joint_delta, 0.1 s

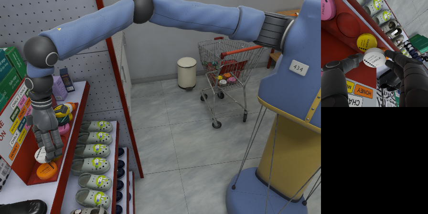R joints 111 40 -114 63 -69 13 16, 1043 -481 1179, 32 3 -95, -15 99 -1, 58, tips 0 -41 176, 15 36 178, -15 42 178. Torso joints 775. Base. Camera 1008 195 1764, -45 -62 -64, -77 63 -8

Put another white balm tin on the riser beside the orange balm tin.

R499504502505506494502486t500512498i500492499m500488498 B500500500
